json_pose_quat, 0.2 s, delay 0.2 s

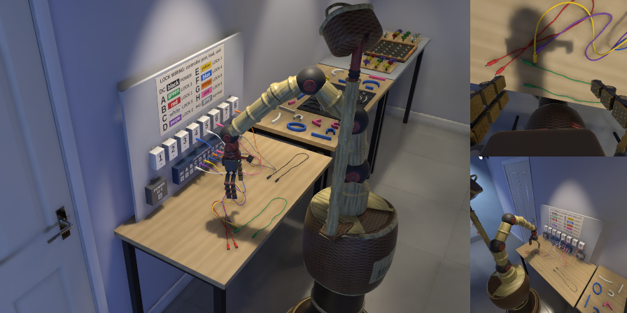R 430 281 185, -11 -6 -99, 53 -85 -1, 132. Base. Camera -832 1452 1453, 62 -57 -54, -67 -74 1
{"arm": {"position": [0.430, 0.281, 0.185], "rotation": [0.013, 0.960, 0.273, -0.061], "gripper": 0.132}, "base": [0.000, 0.000, 0.000]}

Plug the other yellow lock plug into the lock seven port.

{"arm": {"position": [0.427, 0.289, 0.179], "rotation": [0.020, 0.842, 0.537, -0.036], "gripper": 0.084}}
